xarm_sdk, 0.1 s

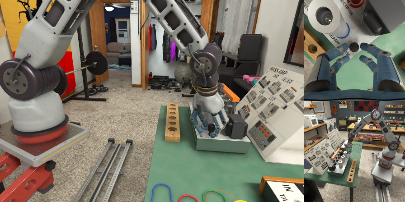R 556 -525 92, 28 -8 -96, -28 -96 0, 27, tips 18 -22 146, 18 22 147, -18 21 146, -18 -21 147. Camera -29 -609 391, 83 44 -34, 47 -88 1
arm.set_servo_cartesian([555.6, -525.2, 92.0, 179.8, -16.9, -16.3])
arm.set_gripper_position(185)
arm.move_thumb(18.0, -21.8, 146.5)
arm.move_index(18.4, 21.6, 146.6)
arm.move_middle(-18.4, 21.1, 146.5)
arm.move_ring(-18.4, -21.1, 146.7)

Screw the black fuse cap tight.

arm.set_servo_cartesian([555.9, -524.7, 91.9, 180.0, -17.0, -16.3])
arm.set_gripper_position(186)
arm.move_thumb(18.1, -22.4, 146.0)
arm.move_index(18.4, 21.2, 146.1)
arm.move_middle(-18.4, 20.6, 146.7)
arm.move_ring(-18.4, -21.2, 146.7)
